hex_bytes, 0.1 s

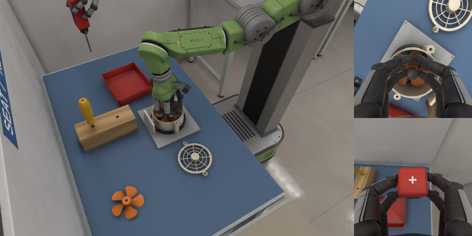R -332 451 814, -59 71 -38, -55 0 84, 35, tips 18 -26 146, 18 25 146, -18 25 146, -18 -26 146. L -14 682 559, 18 98 -10, -48 0 -88, 0, tips 18 9 143, 18 -7 142, -18 -18 146, -18 17 146. Base. Camera 747, 0 79 62, 100 -1 0

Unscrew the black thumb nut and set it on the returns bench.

800800800800800800D6E8008008008008008008008008008008008007F77DA7FE894800540FE6800800800800800800800800800800800800800800800
